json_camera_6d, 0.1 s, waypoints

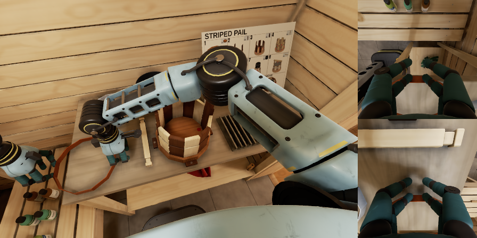R -208 126 547, -3 59 81, 26 79 -56, 19, tips 18 -18 131, 19 18 131, -19 18 131, -19 -17 131. L -446 176 510, 3 58 81, -25 -78 57, 20, tips 19 18 131, 19 -18 131, -19 -18 131, -19 18 131. Base. Head -15 54. Camera 1364, 0 -58 -81
{"right": {"position": [-0.208, 0.126, 0.547], "rotation": [0.965, -0.194, 0.174, 0.259, 0.786, -0.561], "gripper": 0.019, "thumb": [0.018, -0.018, 0.131], "index": [0.019, 0.018, 0.131], "middle": [-0.019, 0.018, 0.131], "ring": [-0.019, -0.017, 0.131]}, "left": {"position": [-0.446, 0.176, 0.510], "rotation": [-0.967, 0.223, -0.127, -0.255, -0.784, 0.566], "gripper": 0.020, "thumb": [0.019, 0.018, 0.131], "index": [0.019, -0.018, 0.131], "middle": [-0.019, -0.018, 0.131], "ring": [-0.019, 0.018, 0.131]}, "base": [0.000, 0.000, 0.000], "head": [-0.266, 0.948]}

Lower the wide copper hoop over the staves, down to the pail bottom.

{"right": {"position": [-0.197, 0.074, 0.474], "rotation": [0.965, -0.190, 0.179, 0.258, 0.787, -0.560], "gripper": 0.019, "thumb": [0.018, -0.018, 0.131], "index": [0.019, 0.018, 0.131], "middle": [-0.019, 0.018, 0.131], "ring": [-0.019, -0.018, 0.131]}, "left": {"position": [-0.436, 0.123, 0.437], "rotation": [-0.965, 0.229, -0.128, -0.261, -0.783, 0.565], "gripper": 0.021, "thumb": [0.019, 0.018, 0.131], "index": [0.019, -0.018, 0.132], "middle": [-0.019, -0.018, 0.131], "ring": [-0.019, 0.019, 0.131]}, "base": [0.000, 0.000, 0.000], "head": [-0.250, 0.946]}
